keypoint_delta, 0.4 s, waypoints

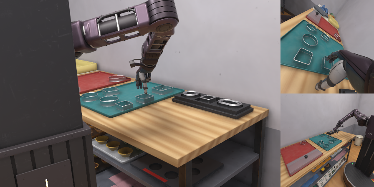R -9 339 1187, 0 100 0, -31 0 95, 69, tips 13 -2 105, 20 80 105, 5 80 105, -8 34 55, -18 33 50. Base. Camera 428, -2 29 96, 100 5 0

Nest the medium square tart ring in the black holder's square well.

R428504503528500509474501492t500500500i500501501m500500500r500500500l500500500 B500500500
